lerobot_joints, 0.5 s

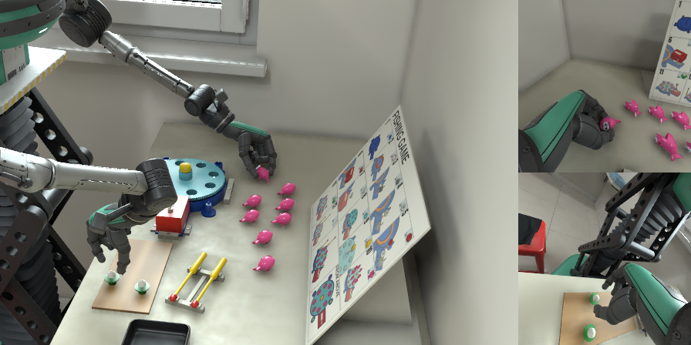R joints 48 53 -88 99 -84 74 67, 253 -183 835, 1 1 -100, -89 46 0, 20, tips 15 22 125, 15 71 125, 6 44 74, -10 40 66, -21 39 60. L joints -7 35 -20 86 17 -15 73, 464 251 797, 35 -57 -74, -86 -52 -1, 11, tips 15 -28 124, 16 -66 126, 6 -43 74, -10 -40 66, -21 -39 59. Torso joints 397. Base. Camera 597 -1025 1549, -9 86 -51, 99 14 5
{"right_j1.pos": 48.2, "right_j2.pos": 53.1, "right_j3.pos": -88.0, "right_j4.pos": 99.4, "right_j5.pos": -84.4, "right_j6.pos": 73.9, "right_j7.pos": 66.8, "right_grip.pos": 21, "right_thumb_x.pos": 15.1, "right_thumb_y.pos": 22.2, "right_thumb_z.pos": 124.7, "right_index_x.pos": 15.3, "right_index_y.pos": 71.0, "right_index_z.pos": 125.5, "right_middle_x.pos": 6.1, "right_middle_y.pos": 43.9, "right_middle_z.pos": 74.1, "right_ring_x.pos": -10.0, "right_ring_y.pos": 40.1, "right_ring_z.pos": 66.1, "right_little_x.pos": -21.5, "right_little_y.pos": 38.7, "right_little_z.pos": 59.9, "left_j1.pos": -6.6, "left_j2.pos": 34.5, "left_j3.pos": -19.8, "left_j4.pos": 85.9, "left_j5.pos": 17.1, "left_j6.pos": -14.9, "left_j7.pos": 72.6, "left_grip.pos": 12, "left_thumb_x.pos": 15.4, "left_thumb_y.pos": -28.4, "left_thumb_z.pos": 124.5, "left_index_x.pos": 15.5, "left_index_y.pos": -66.2, "left_index_z.pos": 125.7, "left_middle_x.pos": 6.2, "left_middle_y.pos": -43.3, "left_middle_z.pos": 74.2, "left_ring_x.pos": -9.8, "left_ring_y.pos": -39.9, "left_ring_z.pos": 66.3, "left_little_x.pos": -20.9, "left_little_y.pos": -39.4, "left_little_z.pos": 59.3, "t1.pos": 397.4, "forward.pos": 0.0, "left.pos": 0.0, "turn_left.pos": 0.0}

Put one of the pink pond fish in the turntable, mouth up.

{"right_j1.pos": 48.2, "right_j2.pos": 53.1, "right_j3.pos": -88.0, "right_j4.pos": 99.4, "right_j5.pos": -84.4, "right_j6.pos": 73.9, "right_j7.pos": 66.8, "right_grip.pos": 21, "right_thumb_x.pos": 15.1, "right_thumb_y.pos": 22.4, "right_thumb_z.pos": 124.7, "right_index_x.pos": 15.0, "right_index_y.pos": 71.2, "right_index_z.pos": 125.5, "right_middle_x.pos": 6.1, "right_middle_y.pos": 43.9, "right_middle_z.pos": 74.2, "right_ring_x.pos": -10.0, "right_ring_y.pos": 40.2, "right_ring_z.pos": 66.3, "right_little_x.pos": -21.2, "right_little_y.pos": 38.7, "right_little_z.pos": 60.0, "left_j1.pos": -6.6, "left_j2.pos": 34.5, "left_j3.pos": -19.8, "left_j4.pos": 85.9, "left_j5.pos": 17.1, "left_j6.pos": -14.9, "left_j7.pos": 72.6, "left_grip.pos": 0, "left_thumb_x.pos": 16.3, "left_thumb_y.pos": -39.1, "left_thumb_z.pos": 121.2, "left_index_x.pos": 16.4, "left_index_y.pos": -54.7, "left_index_z.pos": 122.9, "left_middle_x.pos": 6.1, "left_middle_y.pos": -43.3, "left_middle_z.pos": 71.2, "left_ring_x.pos": -9.8, "left_ring_y.pos": -39.9, "left_ring_z.pos": 63.1, "left_little_x.pos": -21.0, "left_little_y.pos": -39.5, "left_little_z.pos": 55.8, "t1.pos": 397.4, "forward.pos": 0.0, "left.pos": 0.0, "turn_left.pos": 0.0}
